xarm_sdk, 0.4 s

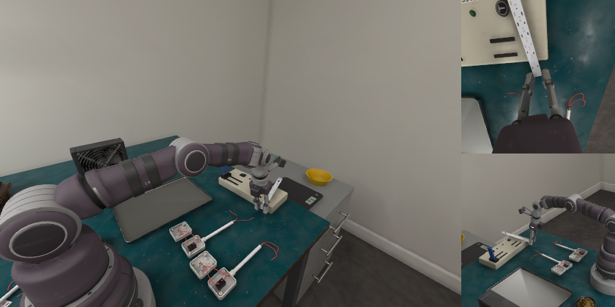R 412 0 40, 22 6 -97, 27 -96 0, 14. Camera 60 -270 419, 59 69 -43, 76 -65 0
arm.set_servo_cartesian([411.8, -0.5, 40.3, -179.9, -12.9, 15.4])
arm.set_gripper_position(132)

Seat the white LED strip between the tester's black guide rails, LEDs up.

arm.set_servo_cartesian([411.3, 0.1, 58.4, -179.9, -12.9, 15.4])
arm.set_gripper_position(107)
